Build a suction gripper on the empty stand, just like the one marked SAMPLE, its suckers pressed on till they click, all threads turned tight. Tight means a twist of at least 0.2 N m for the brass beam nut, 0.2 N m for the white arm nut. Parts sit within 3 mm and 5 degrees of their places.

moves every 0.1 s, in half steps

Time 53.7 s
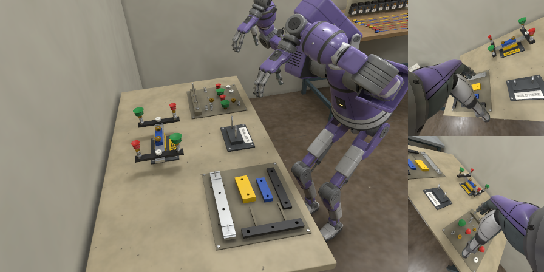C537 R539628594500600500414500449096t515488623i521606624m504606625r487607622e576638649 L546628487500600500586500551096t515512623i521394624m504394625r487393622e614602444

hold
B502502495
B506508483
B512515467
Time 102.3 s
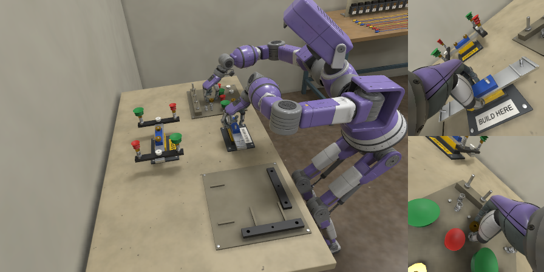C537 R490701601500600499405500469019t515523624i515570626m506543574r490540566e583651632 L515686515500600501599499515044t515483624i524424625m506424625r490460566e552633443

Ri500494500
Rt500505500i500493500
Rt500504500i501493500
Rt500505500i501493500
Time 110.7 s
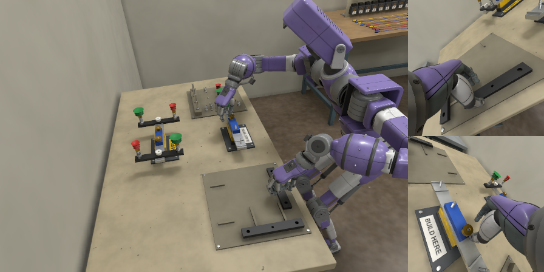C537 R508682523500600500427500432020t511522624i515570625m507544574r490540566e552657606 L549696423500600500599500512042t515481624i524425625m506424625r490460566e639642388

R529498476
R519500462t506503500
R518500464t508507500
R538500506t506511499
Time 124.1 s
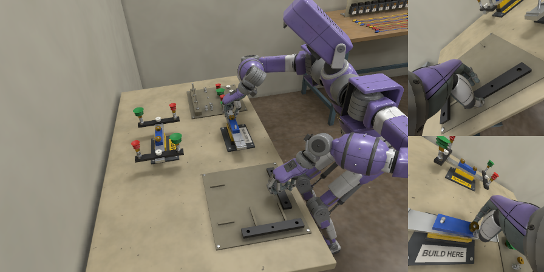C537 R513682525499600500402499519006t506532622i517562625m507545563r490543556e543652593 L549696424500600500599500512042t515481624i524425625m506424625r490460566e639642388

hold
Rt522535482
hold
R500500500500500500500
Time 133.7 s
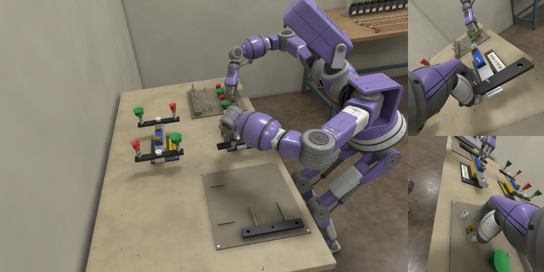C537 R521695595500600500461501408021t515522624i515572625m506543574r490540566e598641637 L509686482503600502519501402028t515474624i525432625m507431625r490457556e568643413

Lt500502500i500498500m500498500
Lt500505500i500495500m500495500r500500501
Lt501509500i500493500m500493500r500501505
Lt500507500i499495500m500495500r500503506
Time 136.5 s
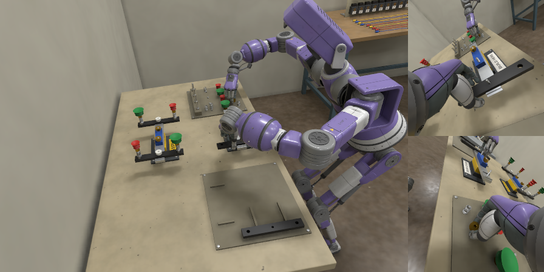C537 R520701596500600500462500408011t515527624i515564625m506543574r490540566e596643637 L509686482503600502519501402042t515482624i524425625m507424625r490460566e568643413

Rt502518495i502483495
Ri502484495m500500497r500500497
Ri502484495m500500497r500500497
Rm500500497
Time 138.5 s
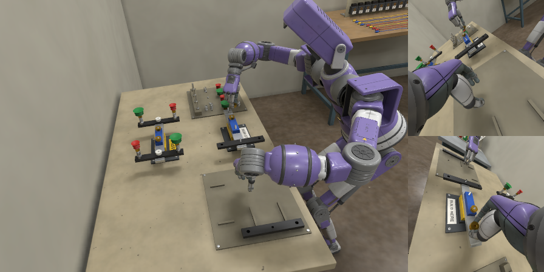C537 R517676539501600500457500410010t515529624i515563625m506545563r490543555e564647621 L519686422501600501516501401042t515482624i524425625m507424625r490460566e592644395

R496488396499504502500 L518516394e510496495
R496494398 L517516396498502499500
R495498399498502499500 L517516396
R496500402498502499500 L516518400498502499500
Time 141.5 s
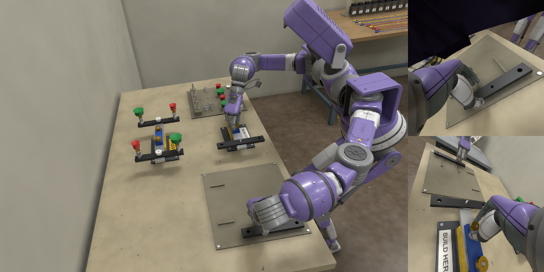C537 R516681505500600501454500411014t515526624i515566625m506545563r490543555e545650597 L525694387500600500514500401042t515482624i524425625m507424625r490460566e588645397

Rm500499506r500499505
Rr500499505
Rm500500506r500499505
Rm500500506r500499505
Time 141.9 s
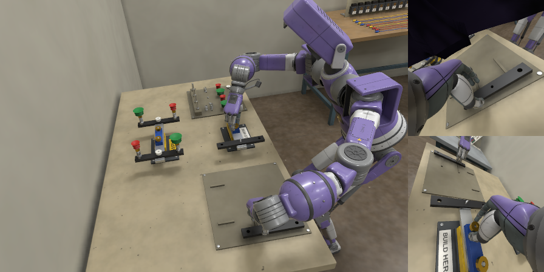C537 R516681505500600501454500411019t514523624i515570625m506544569r490542561e545650597 L525694387500600500514500401042t515482624i524425625m507424625r490460566e588645397

Rm500500505r500499504
Rr500499504
Rm500500502r500499502
hold
R503500499
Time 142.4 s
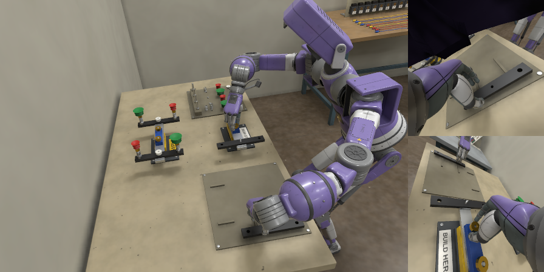C537 R516681505500600501454500411019t514523624i515571625m506543574r490540566e545650597 L525694387500600500514500401042t515482624i524425625m507424625r490460566e588645397

R520502492
R535502488
R537502508
R525500531
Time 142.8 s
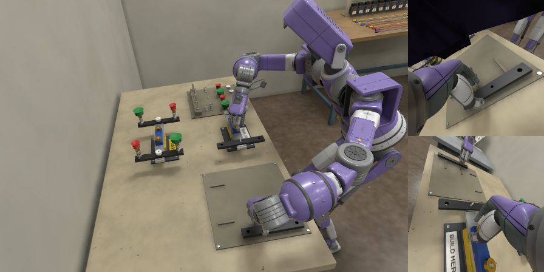C537 R521681504500600501454500411019t514523624i515571625m506543574r490540566e545650598 L525694387500600500514500401042t515482624i524425625m507424625r490460566e588645397

R496500524498500499500
R471500505
R463502503
R462500515
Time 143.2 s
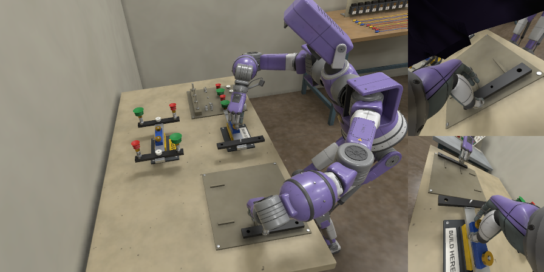C537 R519681507500600500455500411020t514523624i516573626m506543574r490540566e547651600 L525694387500600500514500401042t515482624i524425625m507424625r490460566e588645397

R467500531
R474500529i499494499
R468500483i500492499e487494477
R462500437e465492438
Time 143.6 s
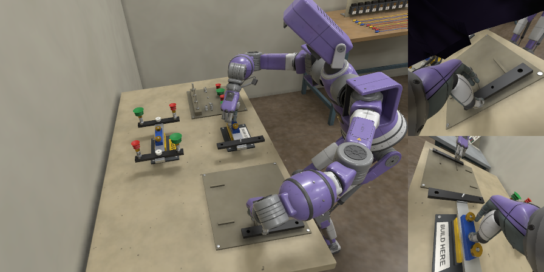C537 R512681510500600499454500411019t514523624i515570625m506543574r490540566e546651600 L525694388500600500514500401042t515482624i524425625m507424625r490460566e588645397

R488500448i500499500
R524502485i500501500
R537498497t501501500
R537498489
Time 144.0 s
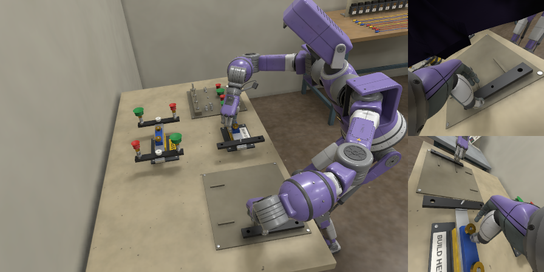C537 R513682503500600500454500411021t510521624i515570625m506543574r490540566e544650595 L525694387500600500514500401042t515482624i524425625m507424625r490460566e588645397

R530498472t507503500
R525500468t508506500
R534500513t506509499
R536500562t501505499
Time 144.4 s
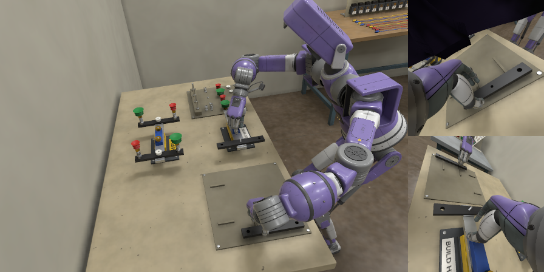C537 R520681500500600500454500411018t517524624i515570625m506543574r490540566e544650594 L525695387500600500514500401042t515482624i524425625m507424625r490460566e588645397

R512500554t498500500
R478500516
R463502503
R460502514t499499500
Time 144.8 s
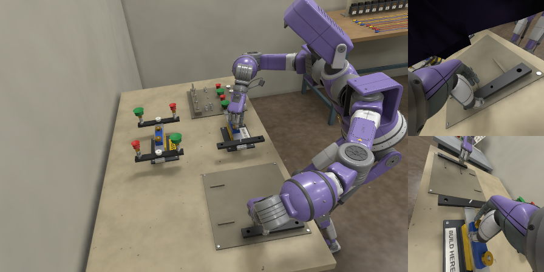C537 R519681507500600500455500411019t516524624i516573626m506543574r490540566e547651600 L525694387500600500514500401042t515482624i524425625m507424625r490460566e588645397

R469502532
R476500530i499494500
R468500483i500492500e485494474
R462500435i500497500e465490438
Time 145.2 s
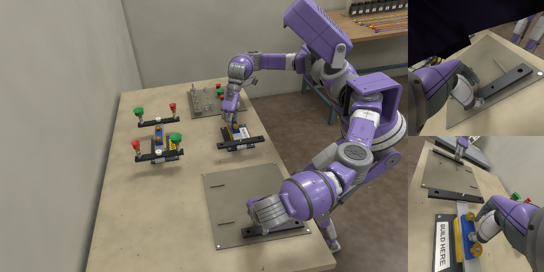C537 R512681510500600500454500411019t515523624i515570626m506543574r490540566e546651600 L525694388500600500514500401042t515482624i524425625m507424625r490460566e588645397

R488500446e476494457
R524500485i500501500
R536498499
R537498489
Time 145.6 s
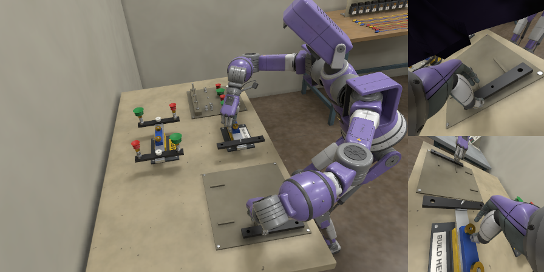C537 R513681503500600500454500411020t510521624i515570626m506543574r490540566e544650595 L525694387500600500514500401042t515482624i524425625m507424625r490460566e588645397

R531500470t506502501
R527500469t508505500
R534500513t506509500
R536500562t502505499
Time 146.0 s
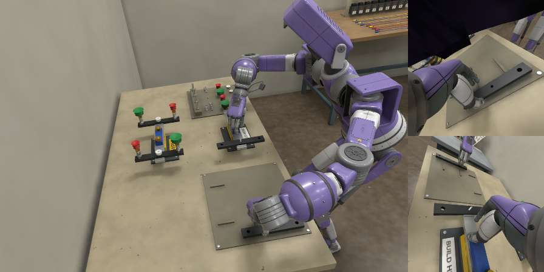C537 R520681501500600500454500411019t517523625i515570626m506543574r490540566e544650595 L525695387500600500514500401042t515482624i524425625m507424625r490460566e588645397

R510500554t498501500
R478500516t498499500
R463502503t498499500
R460500514
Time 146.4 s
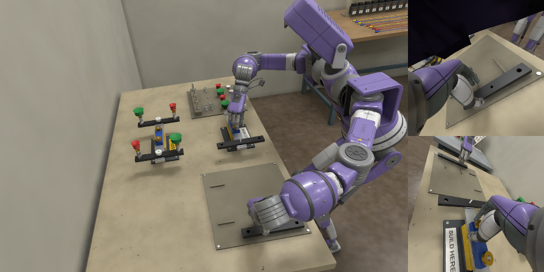C537 R519681507500600500455500411020t516524625i516573626m506543574r490540566e547651600 L525694387500600500514500401042t515482624i524425625m507424625r490460566e588645397

R467502531i499497499
R474500529i500494499
R470500482i500493499
R464500436e465492438
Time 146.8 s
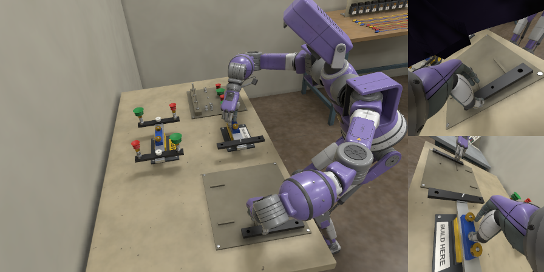C537 R512681510500600499454500411018t515524624i515570625m506543574r490540566e546651600 L525694388500600500514500401042t515482624i524425625m507424625r490460566e588645397

R488500448i500499500
R520500483i500501500
R537498497
R537500491
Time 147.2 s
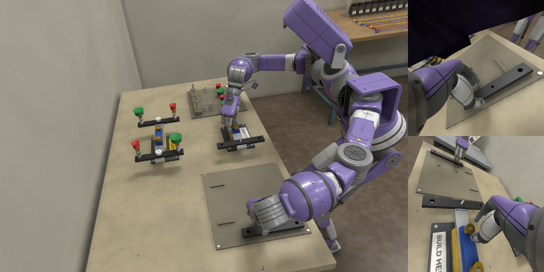C537 R513681503500600500454500411020t510522624i515570625m506543574r490540566e544650595 L525694387500600500514500401042t515482624i524425625m507424625r490460566e588645397

R523500487t507502500
Rt508505500
R503500497t507507499
Rt504509499
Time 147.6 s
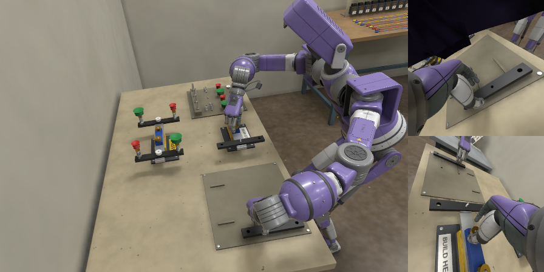C537 R516681502500600500454500411024t516518625i515570625m506543574r490540566e544650594 L525694387500600500514500401042t515482624i524425625m507424625r490460566e588645397

hold
R501500490t500508499
R508500475t499507499
R520500490t498507499
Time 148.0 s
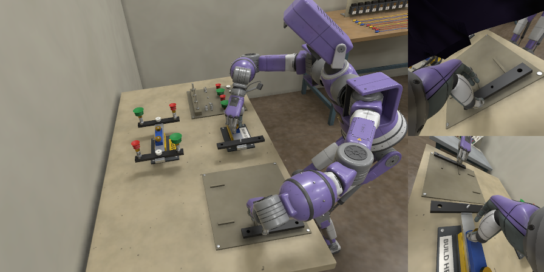C537 R517681500500600500454500411018t519524624i515570625m506543574r490540566e543650593 L525694387500600500514500401042t515482624i524425625m507424625r490460566e588645397

R535500541t497504499
R529500566t497498500
R498500539t498496501
R472500508
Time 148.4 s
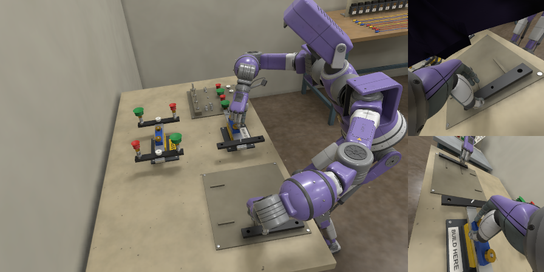C537 R522681508500600499454499411016t516526624i516571625m506543574r490540566e547651601 L525694387500600500514500401042t515482624i524425625m507424625r490460566e588645397

R461500504t499497501
R462500521
R472502535t500499500i499495500
R472500514i500492499e501494503
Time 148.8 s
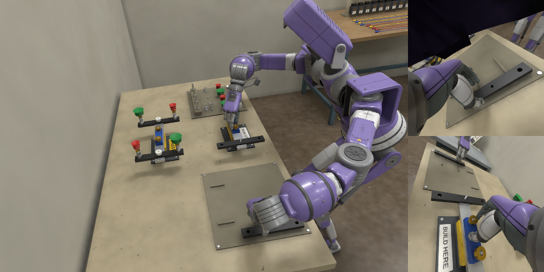C537 R514681511500600500454500411021t515523625i514575626m506543574r490540566e548651602 L525694387500600500514500401042t515482624i524425625m507424625r490460566e588645397

R462500460i500492499e474492456
R471500436i500498500
R504502463i500501500
R530498491
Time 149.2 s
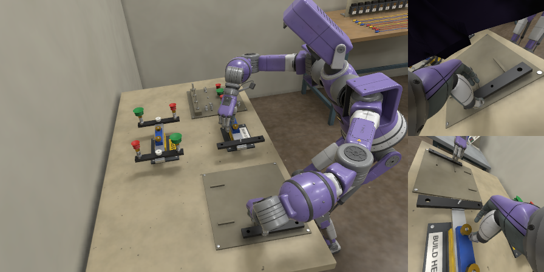C537 R510682503500600500454500411018t513523625i515569626m506543574r490540566e543650594 L525695387500600500514500401042t515482624i524425625m507424625r490460566e588645397

R537498495
R534500480t505501500
R528500465t507504500
R528500484
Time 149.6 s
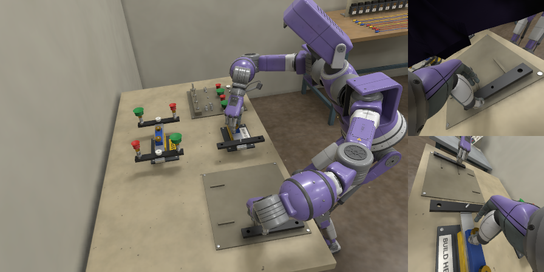C537 R517681500500600500454500411025t514516625i515570625m506543574r490540566e543650593 L525694387500600500514500401042t515482624i524425625m507424625r490460566e588645397

R536500537t504510499
R529500564t500503499
R498500539t498500500
R470502509
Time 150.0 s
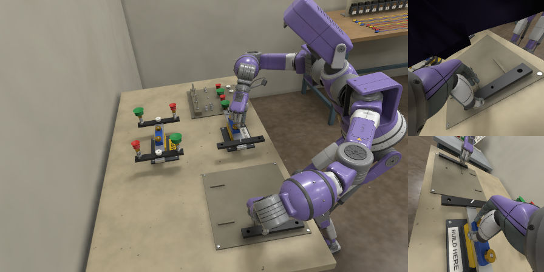C537 R521681508500600499454499411017t517525624i516570625m506543574r490540566e547651601 L525694388500600500514500401042t515482624i524425625m507424625r490460566e588645397

R461502504
R460500520i498501500e504492508
R471500537
R474500517i500494499
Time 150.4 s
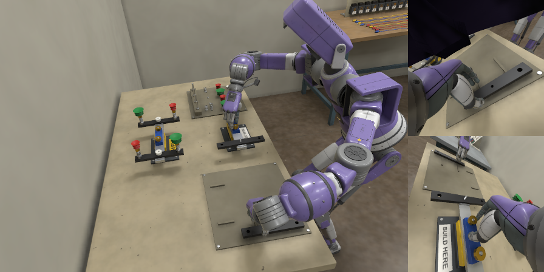C537 R514681511500600500454500411020t515524625i514574626m506543574r490540566e548650602 L525694387500600500514500401042t515482624i524425625m507424625r490460566e588645397

R465502459i500494500
R469502433i500498500
R502502461
R530498493
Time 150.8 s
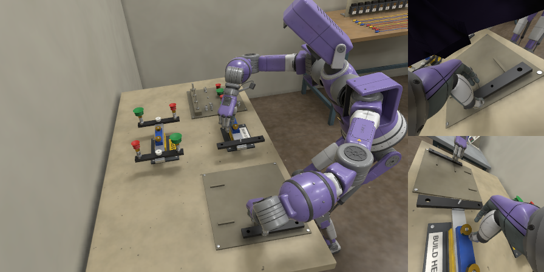C537 R510682503500600500454500411018t512523624i515570625m506543574r490540566e543650594 L525695387500600500514500401042t515482624i524425625m507424625r490460566e588645397

R537498495t503500500
R534500480t505501500
R526500464t507503500
R526498483t507507499
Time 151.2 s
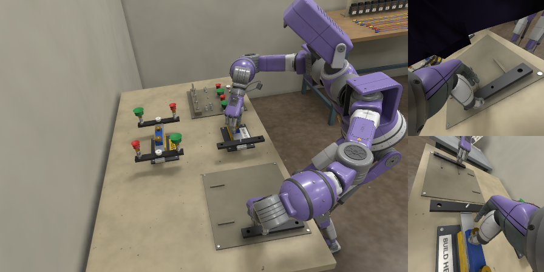C537 R517682500500600500454500411025t514517625i515570625m506543574r490540566e543651593 L525694387500600500514500401042t515482624i524425625m507424625r490460566e588645397

R536498539t504509499e521492545
R529500564t500503500
R498500539t498500500
R472500508
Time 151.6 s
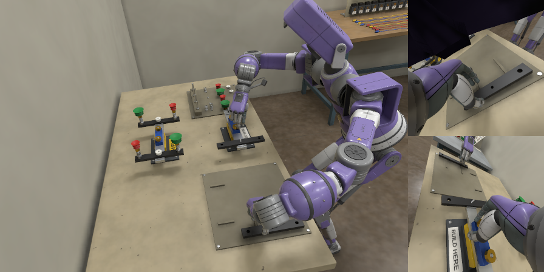C537 R521681508500600499454499411017t517524624i515570625m506543574r490540566e547650601 L525694387500600500514500401042t515482624i524425625m507424625r490460566e588645397

R461500504t498499500
R462502521i498501500
R469502538
R474500517i500494499
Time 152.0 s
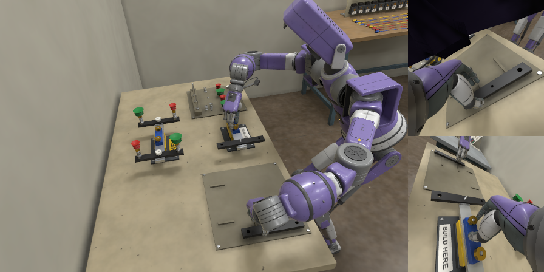C537 R514681511500600500454500411020t515524624i514574626m506543574r490540566e548650602 L525694387500600500514500401042t515482624i524425625m507424625r490460566e588645397

R465500459i501494499
R471500434i500498500
R502502461
R530500493i500501500
